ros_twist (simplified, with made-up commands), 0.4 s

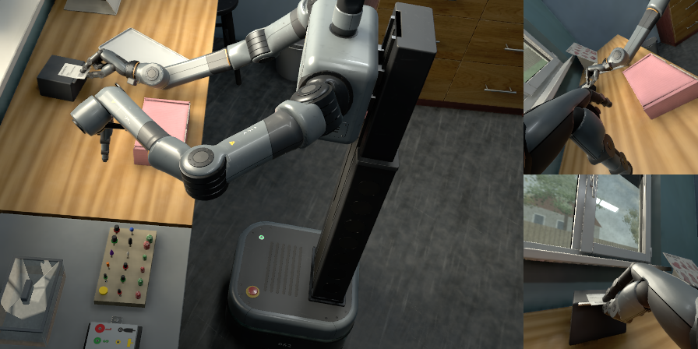R 775 -200 840, 81 22 -54, 56 -54 62, 0, tips 17 38 124, 24 52 125, 6 44 67, -13 41 60. L 609 132 903, 1 -4 -100, -27 96 -4, 71, tips 17 13 122, 29 -105 124, 6 -44 75, -13 -40 66. Base. Camera 177 1238 2095, 0 -67 -74, -99 -13 11

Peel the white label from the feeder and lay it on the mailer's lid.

right_twist: {linear: {x: 0.002, y: 0.000, z: 0.024}, angular: {x: 0.00, y: 0.00, z: 0.00}}
right_gripper: {position: 0.000}
right_thumb: {thumb_x: 0.000, thumb_y: 0.000, thumb_z: 0.000}
right_index: {index_x: 0.000, index_y: 0.000, index_z: 0.000}
right_middle: {middle_x: 0.000, middle_y: 0.000, middle_z: 0.000}
right_ring: {ring_x: 0.000, ring_y: 0.000, ring_z: 0.000}
left_twist: {linear: {x: 0.000, y: 0.000, z: 0.000}, angular: {x: 0.00, y: 0.00, z: 0.00}}
left_gripper: {position: 0.071}
left_thumb: {thumb_x: 0.000, thumb_y: 0.000, thumb_z: 0.000}
left_index: {index_x: 0.000, index_y: 0.000, index_z: 0.000}
left_middle: {middle_x: 0.000, middle_y: 0.000, middle_z: 0.000}
left_ring: {ring_x: 0.000, ring_y: 0.000, ring_z: 0.000}
cmd_vel: {linear: {x: 0.000, y: 0.000}, angular: {z: 0.000}}
